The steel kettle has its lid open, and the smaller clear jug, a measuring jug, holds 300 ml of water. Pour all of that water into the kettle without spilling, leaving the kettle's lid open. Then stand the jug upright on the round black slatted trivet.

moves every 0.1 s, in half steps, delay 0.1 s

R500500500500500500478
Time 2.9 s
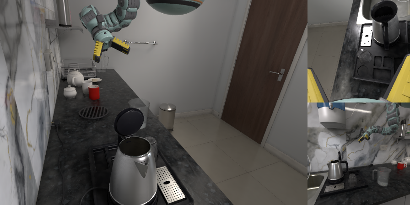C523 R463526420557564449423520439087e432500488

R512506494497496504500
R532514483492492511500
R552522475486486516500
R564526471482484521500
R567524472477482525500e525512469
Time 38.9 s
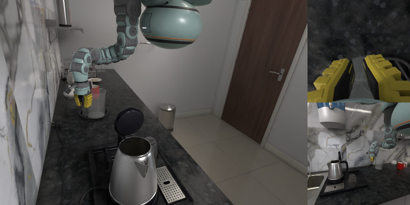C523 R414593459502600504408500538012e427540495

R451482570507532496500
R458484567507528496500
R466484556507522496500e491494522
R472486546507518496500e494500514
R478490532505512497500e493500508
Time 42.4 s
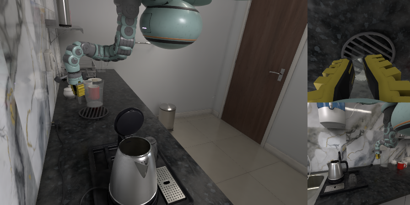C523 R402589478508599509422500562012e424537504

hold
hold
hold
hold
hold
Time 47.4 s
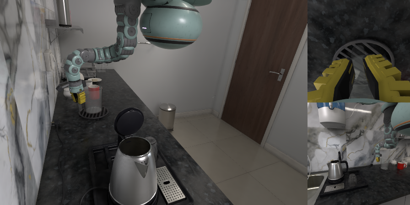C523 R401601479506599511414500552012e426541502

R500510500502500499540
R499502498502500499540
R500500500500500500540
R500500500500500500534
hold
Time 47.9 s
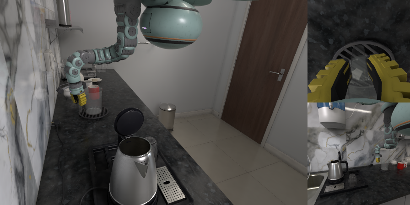C523 R401602479507599511414500552032e426542502

hold
hold
hold
hold
hold
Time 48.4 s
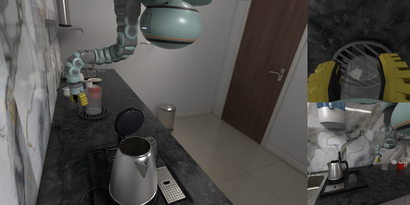C523 R401602478507599511414500552049e425542502

hold
hold
hold
hold
R498484501500500500512
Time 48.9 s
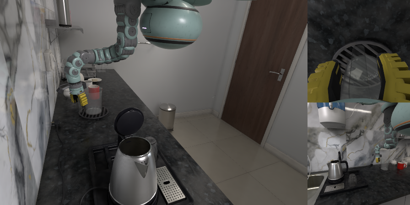C523 R401602478507599511414500552049e426542502

R497468499
R497450495498500501500
R503440489e493478504
R508430480
R511428469
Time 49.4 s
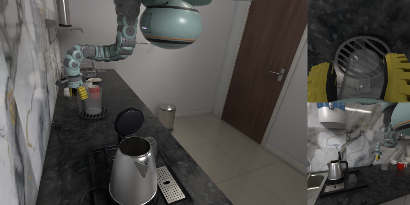C523 R402589477506599511414499552062e424536503

R518436457
R523448448
R526466441
R524484447
R519498459
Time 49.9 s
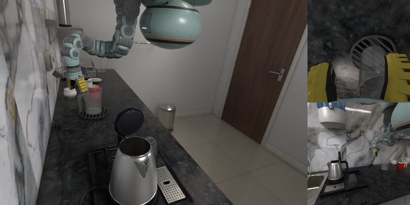C523 R408578463506599511414500552062e419528496

R512502471
R505502484
R502500495
hold
hold
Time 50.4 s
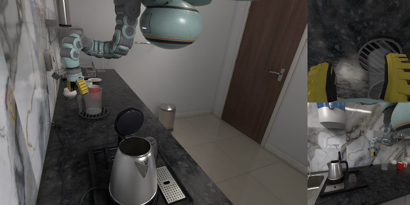C523 R409578460506599511414500552062e418529493

hold
hold
hold
hold
hold
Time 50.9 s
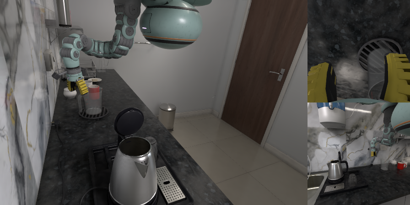C523 R409578460506599511414500552062e418529493

hold
hold
hold
hold
hold
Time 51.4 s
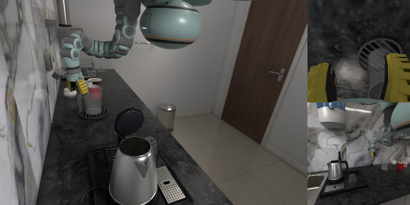C523 R409578460506599511414500552062e418529493

hold
hold
hold
hold
hold
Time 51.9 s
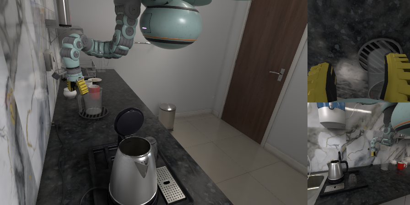C523 R409578460506599511414500552062e418529493

done
